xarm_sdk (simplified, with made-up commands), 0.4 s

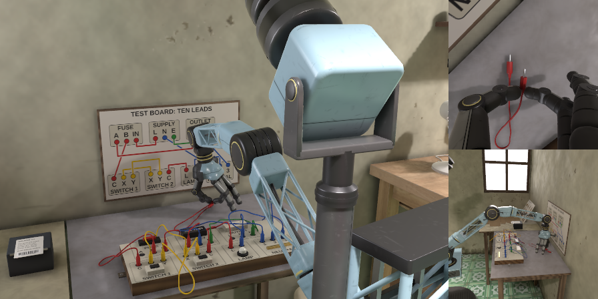R 896 -155 858, -2 -17 -99, -82 -57 11, 4, tips 0 -16 158, 30 94 177, 0 12 160, -30 95 176. Camera -469 645 1519, 82 -51 -27, -53 -85 0
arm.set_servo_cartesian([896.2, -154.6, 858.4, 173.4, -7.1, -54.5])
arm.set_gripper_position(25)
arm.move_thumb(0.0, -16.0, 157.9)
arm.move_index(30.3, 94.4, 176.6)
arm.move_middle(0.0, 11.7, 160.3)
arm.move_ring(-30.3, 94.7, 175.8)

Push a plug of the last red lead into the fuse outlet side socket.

arm.set_servo_cartesian([879.5, -130.4, 875.7, 175.8, -3.0, -27.9])
arm.set_gripper_position(0)
arm.move_thumb(0.0, -8.0, 154.0)
arm.move_index(30.3, 94.6, 176.1)
arm.move_middle(0.0, -0.3, 153.4)
arm.move_ring(-30.3, 94.8, 175.8)
